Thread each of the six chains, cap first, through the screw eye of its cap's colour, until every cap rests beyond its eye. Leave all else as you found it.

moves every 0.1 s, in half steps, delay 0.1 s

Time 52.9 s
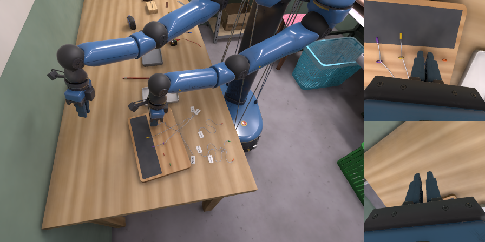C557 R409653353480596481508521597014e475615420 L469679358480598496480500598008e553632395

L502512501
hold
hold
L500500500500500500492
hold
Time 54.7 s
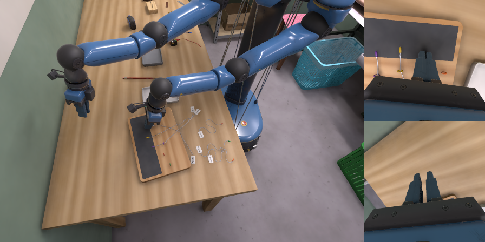C557 R409653353480596481508521597014e475615420 L463680356465593492479500598002e554637394

L489498495499500508512
hold
hold
hold
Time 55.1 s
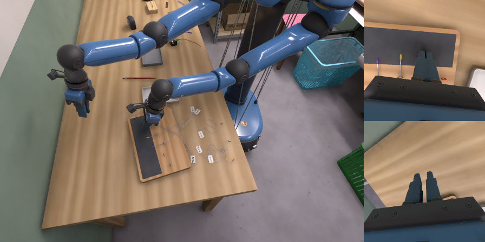C557 R409653353480596481508521597014e475615420 L460680355460591492479500598006e555638394

hold
hold
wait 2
R500496500 L499496502
R500488500e500486500 L499488502e500492500
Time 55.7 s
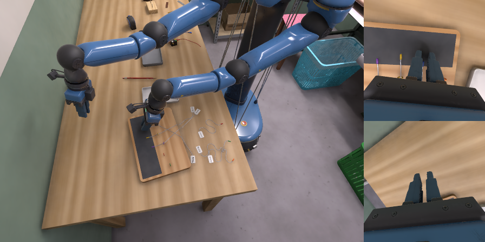C557 R409653353480596481508521597014e475615420 L460680355461591492479500598014e555638394

R502474501e500476500 L500476500e502478501
R502462501e500466500 L502464501e502466501
R502454501e500456500 L502454501e500460500
R502454501e500452500 L502454501e500462500
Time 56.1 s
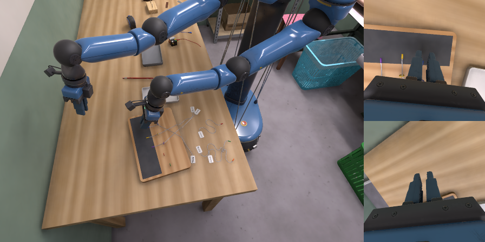C557 R409646353480596481508521597014e475607420 L460673355460591492479500598014e555631394

R500456500e500456500 L500458500e500462500
R500460500e500460500 L500460500e500462500
R499464502e500464500 L500464500e500464500
R499466502e500466500 L500466500e500466500
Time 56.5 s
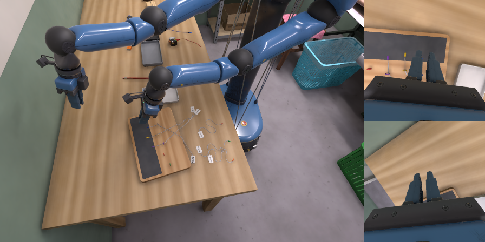C557 R409637353480596481508521597014e475598420 L460664355460591492479500598014e555623394

R502466501e500466500 L500466500e502466501
R502466501e500466500 L500464500e502466501
R500466500e500466500 L500464500e502466501
R500470500e500470500 L502470501e502470501
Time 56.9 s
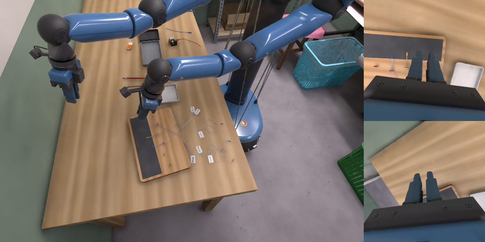C557 R409629353480596481508521597014e475591420 L460656355460591492479500598014e555615394

R500464500e500466500 L502466501e502466501
R502460501e500460500 L500460500e500462500
R502464501e500466500 L500464500e500466500
R502470501e500470500 L502470501e502470501
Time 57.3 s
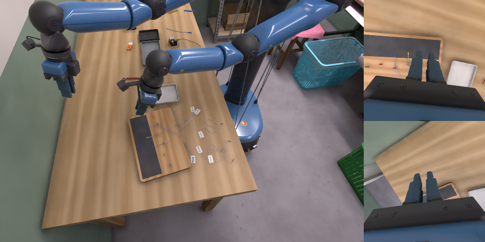C557 R409621353480596481508521597014e475583420 L460648355460591492479500598014e555607394

R500464500e500464500 L500464500e502466501
R500464500e500464500 L500464500e500466500
R502468501e500468500 L499468502e501468503
R502472501e500472500 L499472502e502470501
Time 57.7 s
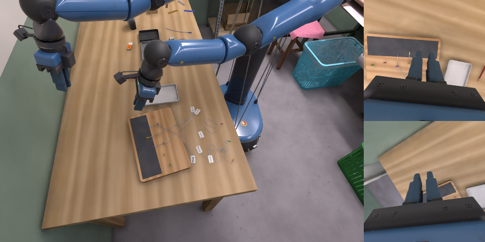C557 R409614353480596481508521597014e475576420 L460641355460591492479500598014e555600394

R500480500e500480500 L500480500e502474501
R499492502e500492500 Le502486501
hold
hold
